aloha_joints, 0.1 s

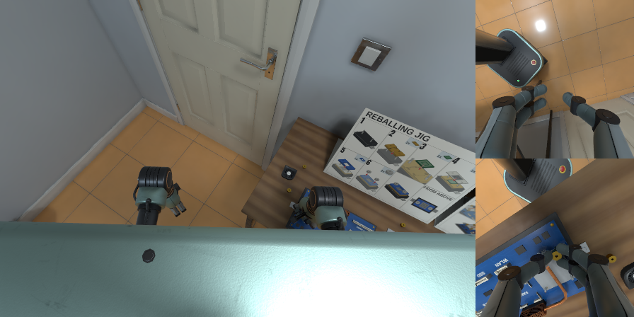R joints -22 -1 101 -1 -79 -33, 282 -234 47, 0 0 -100, 84 54 0, 4, tips 0 -11 145, 12 11 146, -12 10 146. L joints -18 -3 104 -4 -88 -140, 307 231 82, -3 3 -100, 77 64 -1, 24, tips 0 21 145, 12 -20 147, -12 -20 146. Torso joints 932. Base. Camera 113 1 872, 44 1 -90, 3 -100 0
[-0.311, -0.046, 1.816, -0.070, -1.537, -2.452, 0.19, 0.000, 0.021, 0.145, 0.012, -0.020, 0.147, -0.012, -0.020, 0.146, -0.383, -0.015, 1.759, -0.015, -1.379, -0.567, 0.03, 0.000, -0.011, 0.145, 0.012, 0.011, 0.146, -0.012, 0.010, 0.146, 0.932, 0.000, 0.000, 0.000]

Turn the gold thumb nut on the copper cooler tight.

[-0.310, -0.045, 1.815, -0.069, -1.537, -2.452, 0.19, 0.000, 0.021, 0.145, 0.012, -0.020, 0.147, -0.012, -0.020, 0.147, -0.385, -0.021, 1.761, -0.020, -1.374, -0.070, 0.00, 0.000, -0.003, 0.141, 0.012, 0.005, 0.144, -0.012, 0.005, 0.143, 0.932, 0.000, 0.000, 0.000]
